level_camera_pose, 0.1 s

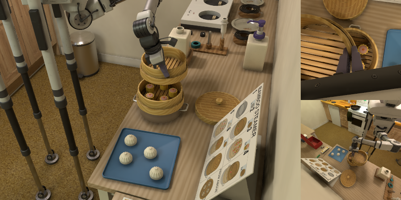R 43 759 1084, 38 93 2, 5 0 -100, 6. Base. Camera 972, -2 64 77, 100 3 0
R511690521538593502505500400006 B500500500

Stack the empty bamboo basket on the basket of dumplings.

R511690520538593503507500400001
